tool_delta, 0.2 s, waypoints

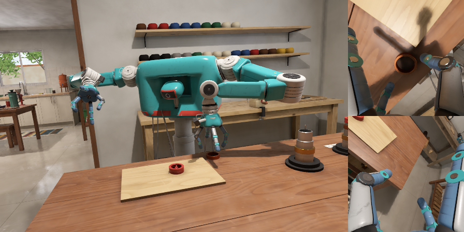R -350 103 838, 16 58 -80, -98 -1 -20, 69, tips 0 -42 123, 96 0 109, 0 41 123, -94 0 111. L 127 270 789, 1 100 -4, -100 1 -4, 70, tips 0 41 123, 96 0 108, 0 -42 123, -96 0 108. Base. Camera 319, -1 18 98, 100 7 0

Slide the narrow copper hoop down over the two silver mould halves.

R500500500500500500501t500501500i500500500m500500500r497500497 L500499509500500500499t500500500i500500500m500500500r500500500
